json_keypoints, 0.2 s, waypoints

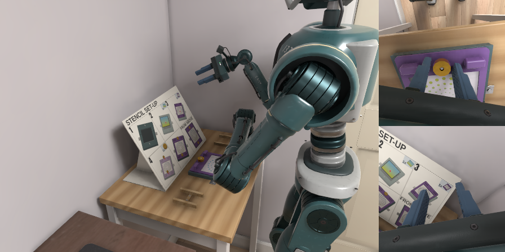R 503 -248 322, 87 27 -41, 47 -71 52, 46. L 252 -64 39, 0 0 -100, 34 94 0, 36. Base. Camera 45 861 674, 38 -81 -44, -91 -40 -4
{"right": {"points": [398.5, -281.4, 370.8, 487.4, -225.2, 304.4, 518.3, -271.7, 338.8]}, "left": {"points": [252.3, -64.3, 158.5, 261.8, -37.5, 38.6, 242.9, -90.5, 38.4]}, "base": [0.0, 0.0, 0.000]}

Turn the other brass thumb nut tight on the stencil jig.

{"right": {"points": [398.6, -281.5, 370.6, 487.5, -225.3, 304.1, 518.4, -271.8, 338.5]}, "left": {"points": [250.1, -65.4, 158.5, 246.4, -37.1, 38.6, 256.6, -92.3, 38.4]}, "base": [-0.2, 0.0, 0.000]}
